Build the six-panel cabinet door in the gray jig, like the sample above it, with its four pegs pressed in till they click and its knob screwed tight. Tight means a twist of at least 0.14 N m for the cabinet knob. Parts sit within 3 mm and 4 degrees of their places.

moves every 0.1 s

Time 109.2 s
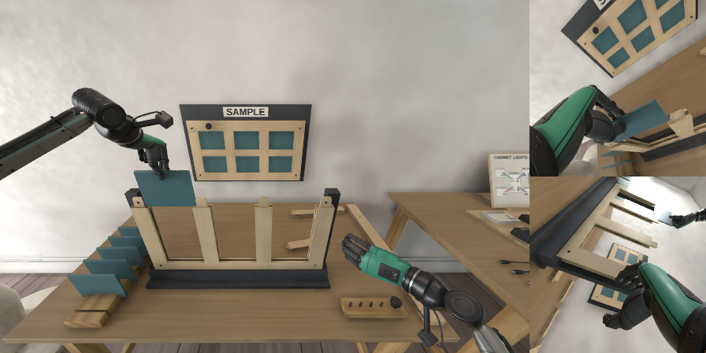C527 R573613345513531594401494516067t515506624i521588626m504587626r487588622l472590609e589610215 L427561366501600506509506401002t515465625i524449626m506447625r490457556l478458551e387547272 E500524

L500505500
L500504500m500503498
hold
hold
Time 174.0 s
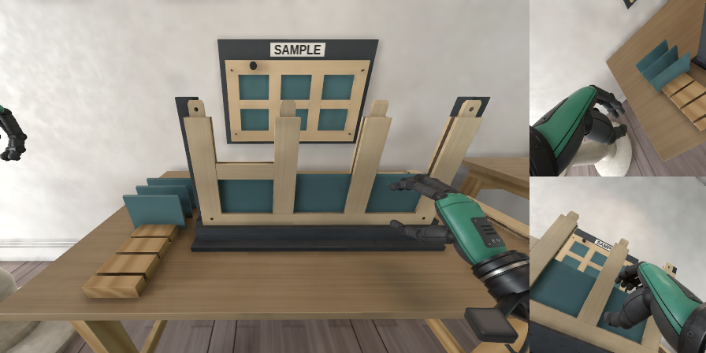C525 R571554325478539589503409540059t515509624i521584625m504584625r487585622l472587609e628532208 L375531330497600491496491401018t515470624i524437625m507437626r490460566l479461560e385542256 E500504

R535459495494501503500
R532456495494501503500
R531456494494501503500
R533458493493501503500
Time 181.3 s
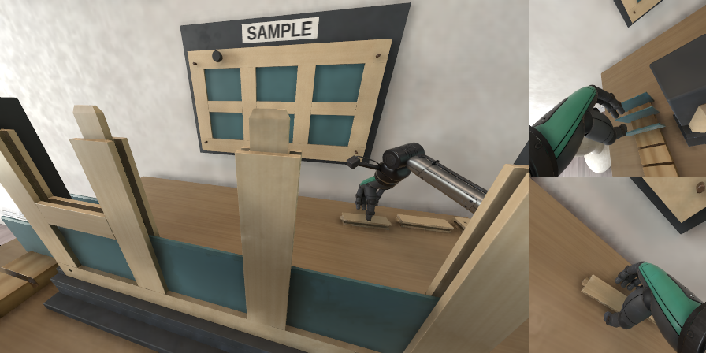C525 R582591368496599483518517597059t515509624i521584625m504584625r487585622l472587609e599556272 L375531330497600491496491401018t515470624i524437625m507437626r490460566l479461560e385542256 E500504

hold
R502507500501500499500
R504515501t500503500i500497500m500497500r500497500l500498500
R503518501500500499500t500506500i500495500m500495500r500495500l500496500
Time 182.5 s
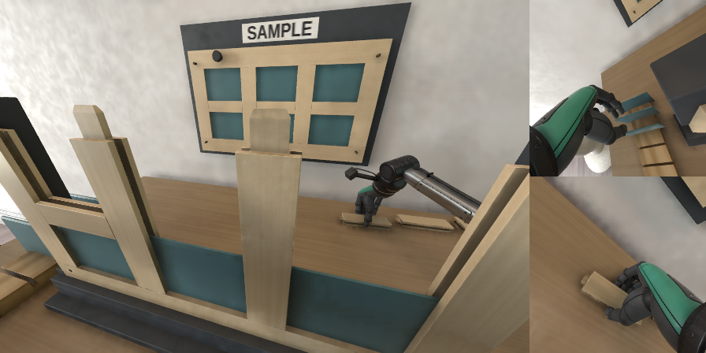C525 R583598369498599484518516597038t515519625i521571625m504571625r487570622l473575609e599559271 L375531330497600491496491401018t515470624i524437625m507437626r490460566l479461560e386542256 E500504

Rt501515497i500494499m500498499r500497499l500494500
R500498499t502530492i499487497m500494498r500496499
R500492499t503540485i499481494m500490496r501493498
R501484499t503536487i499480494
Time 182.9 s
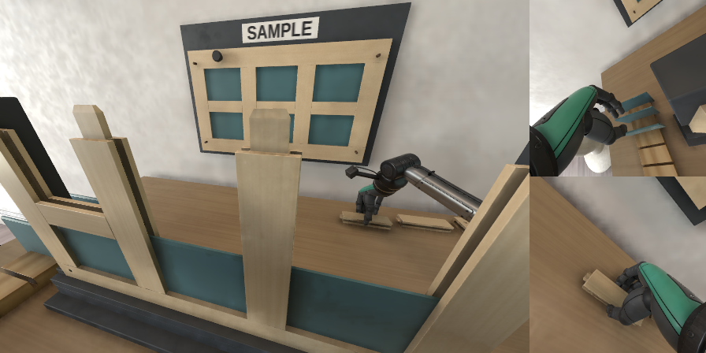C525 R583596368498599484518516597033t517523624i520571625m504571625r487570622l473570609e599559271 L375531330497600491496490401018t515470624i524437625m507437626r490460566l479461560e385542256 E500504

R504474498501501500500t502536486i500478493m501488496l500498500
R508467496503502499500i500477493m501488497r501492498
R516460493505502499500t500536486
R523455489506503499500e518484487
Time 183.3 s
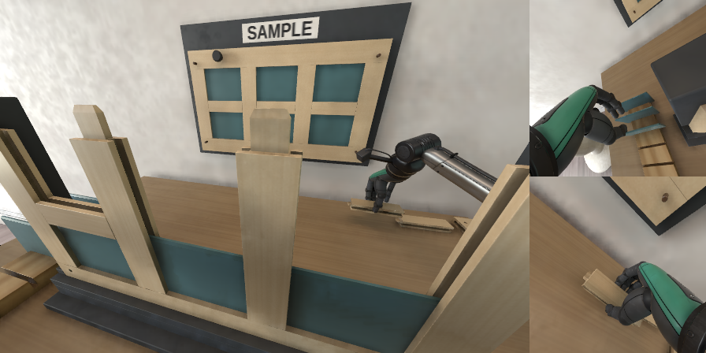C525 R589581366499599489521511597033t518523624i521571625m504570625r488569622l473568609e602555269 L375531330497600491496490401018t515470624i524437625m507437626r490460566l479461560e386542256 E500504

R526452488507504499500
R526452488507504499500
R525453488507504498500
R525453488507504498500
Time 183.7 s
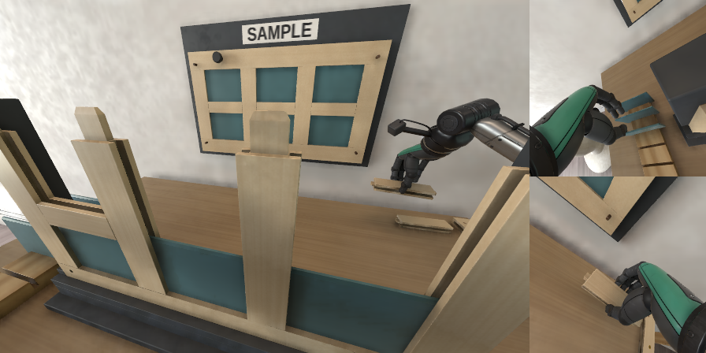C525 R600561362501600501528499596033t518523624i521570625m504570625r488569622l473568609e610549263 L375531330497600491496490401018t515470624i524437625m507437626r490460566l479461560e385542256 E500504

R526453488507504499500
R526453488506504499500t499537486i500479494
R525453488506504498500
R525453489507504498500e505483494
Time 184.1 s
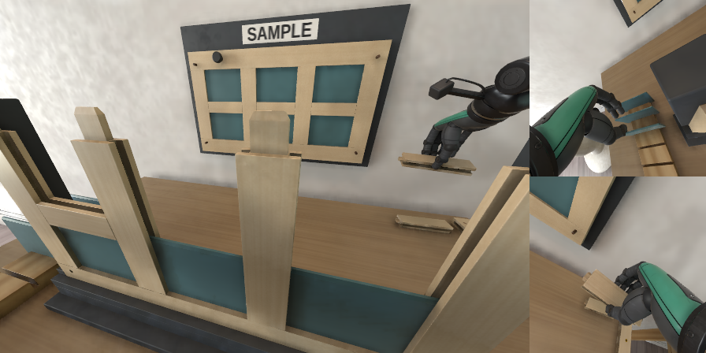C525 R611540357503599511533489594033t517522624i522570625m504570625r488569622l473568609e613543260 L375531330497600491496491401018t515470624i524437625m507437626r490460566l479461560e385542256 E500504

R525453489507504498500e504484493
R524455489507504499500e502485495
R518465491505503499500
R511479494503502499500
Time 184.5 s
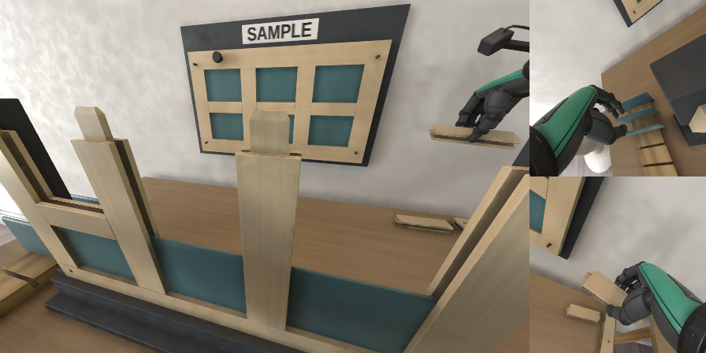C525 R620524353505598519538480591033t517522624i522570625m504570625r488569622l473568609e614536258 L375531330497600491496491401018t515470624i524437625m507437626r490460566l479461560e385542256 E500504

R505490498
R502497499501501500500
hold
Rt498537485i499479493
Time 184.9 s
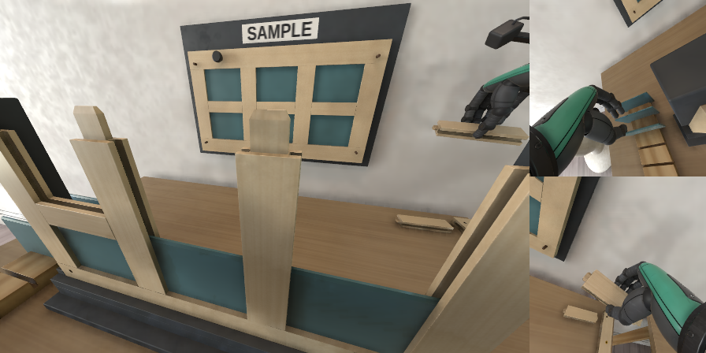C525 R621522353506598520539479590033t517522624i522570625m504570625r488569622l473568609e614536258 L375531330497600491496490401018t515470624i524437625m507437626r490460566l479461560e385542256 E500504

hold
B497503497
B491510493
B485518489
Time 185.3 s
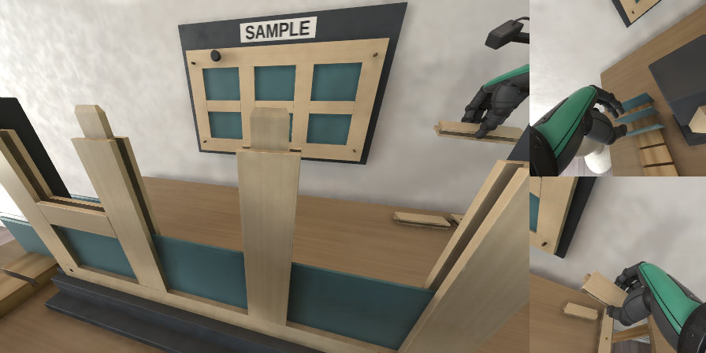C526 R621523353505598520539480590033t515522624i522570625m504570625r488570622l473568609e614535258 L375531330497599490496490401018t515470624i524437625m507437626r490460566l479461560e385542256 E500504

B479524484
B474530480
B470535476
B467539474
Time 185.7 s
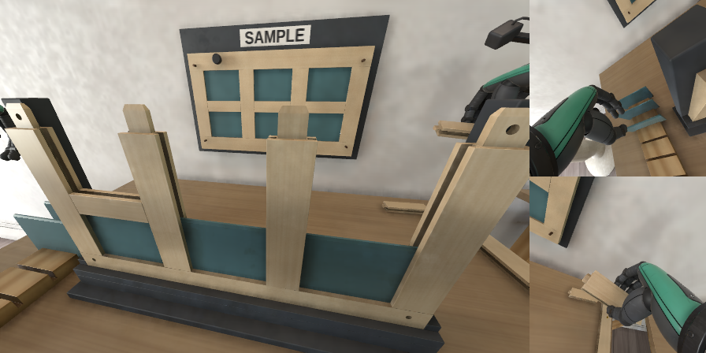C525 R621522353506598520539479590033t515522624i522569625m504570625r488570622l473568609e615535261 L375531330497600491496490401018t515470624i524437625m507437626r490460566l479461560e387542256 E500504

B465542472
Rt501538486i499480494 B464543471
B463543471
B464543472
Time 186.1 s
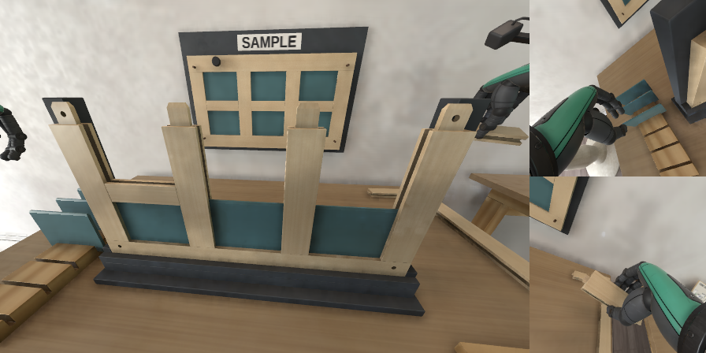C525 R621522353506598520539479590033t515522624i522569625m504570625r488570622l473568609e615536261 L375531330497600491496491401018t515470624i524437625m507437626r490460566l479461560e387542257 E500504

B466540473
B469536475
B473532479
B478526482
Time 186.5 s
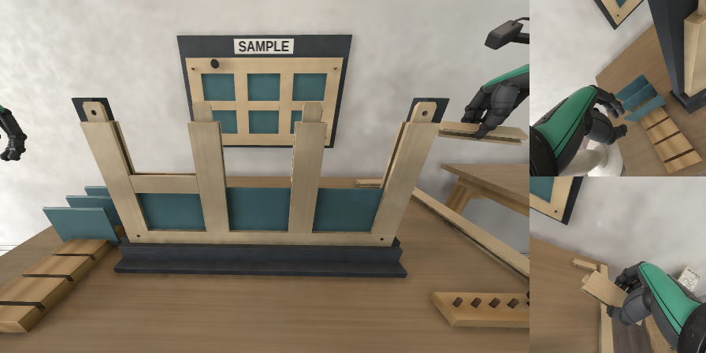C525 R621522353506598520539479590033t515522624i522569625m504570625r488570622l473568609e615536260 L375531330497600491496491400018t515470624i524437625m507437626r490460566l479461560e387542257 E500504

B484519487
Rt502538486 B490512492
B495505497
hold
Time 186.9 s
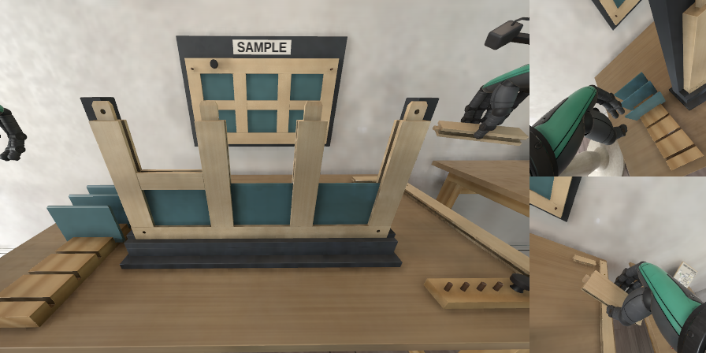C525 R621522353506598520539479590033t515522624i522569625m504570625r488570622l473568609e614536258 L375531330497600491496491401018t515470624i524437625m507437626r490460566l479461560e386542256 E500504

hold
R500499500
hold
hold
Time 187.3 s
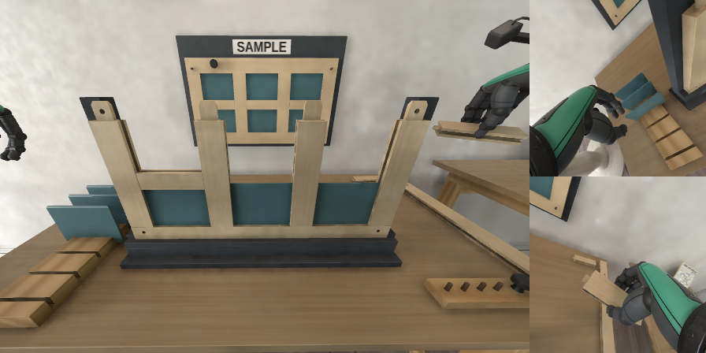C525 R621522353506598520539479590033t515522624i522569625m504570625r488570622l473568609e614536258 L375531330497600491496491401018t515470624i524437625m507437626r490460566l479461560e386542256 E500504

hold
hold
R499488504503499498500
R497474508506498496500
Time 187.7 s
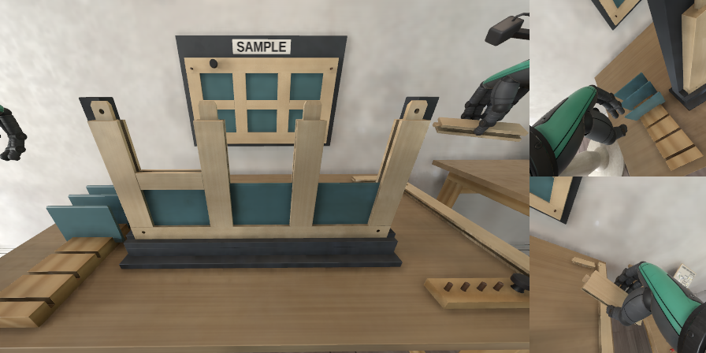C525 R621521354507597522538477590033t515522624i522569625m504570625r488570622l473568609e613535258 L375531330497600491496490401018t515470624i524437625m507437626r490460566l479461560e385542256 E500504

R493462512510497494500
R489456515513496493500
R482456513515495494500
R475459509516494495500
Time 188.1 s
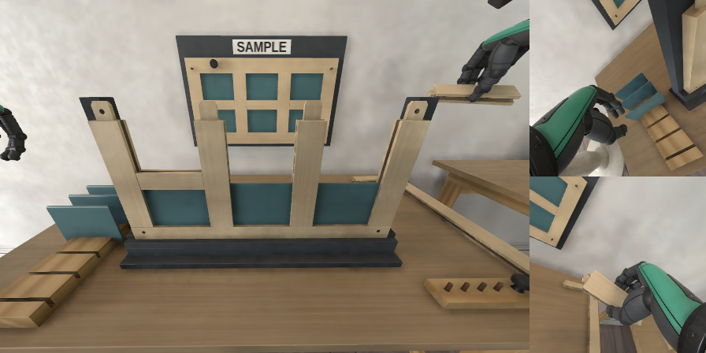C525 R615501361514590542528456585033t515522624i522569625m504570625r488570622l473568609e609530263 L375531330497600491496491401018t515470624i524437625m507437626r490460566l479461560e386542256 E500504

R470466504517493495500
R467472500517493496500e506504495
R464479497517492498500t503538486r500491497
R461483496517491499500
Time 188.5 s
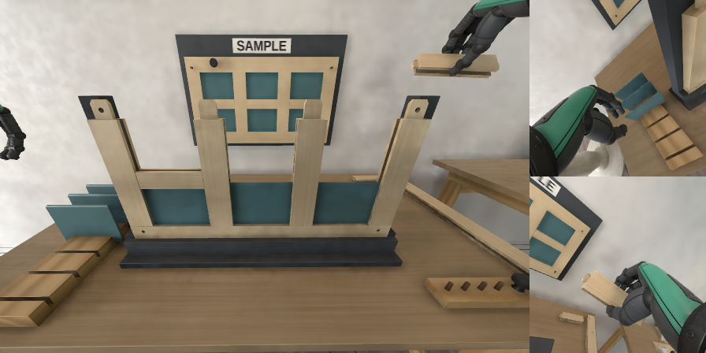C525 R600488362512575565516434574033t516522624i522570625m504570625r487569622l473568609e610531261 L375531330497600491496490401018t515470624i524437625m507437626r490460566l479461560e386542256 E500504

R460486494516491500500
R458489491516491500500
R457493489516491500500
R455496489516490501500
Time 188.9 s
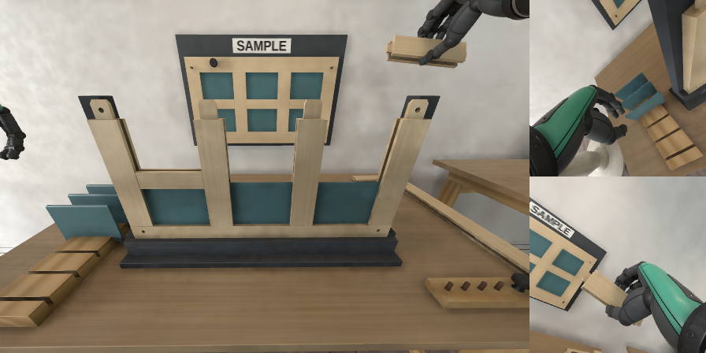C525 R580483359502557582507418557033t517522624i521570625m504569625r487569622l473568609e613537260 L375531330497600491496491401018t515470624i524437625m507437626r490460566l479461560e386542256 E500504

R454497488516490501500
R453498488515490501500e501513499
R451498487515491501500e498511502
R449499486515492500500
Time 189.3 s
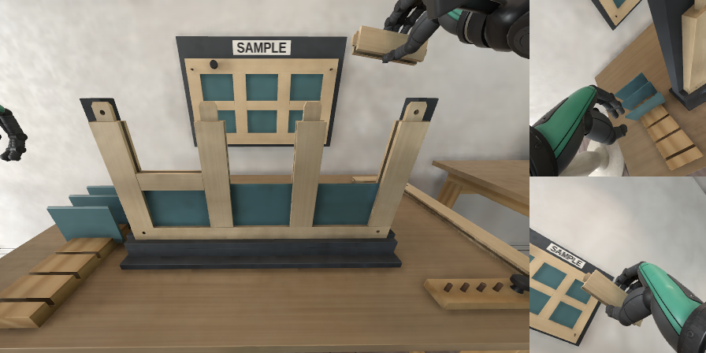C525 R559482354490536593501407537033t517522624i521570625m504569625r487569622l473568609e613544260 L375531330497600491496491401018t515470624i524437625m507437626r490460566l479461560e385542256 E500504

R449502487514493500500
R449503488513494500500t500538486r501493498
R449504487511496500500
R449506485509497500500e476514521
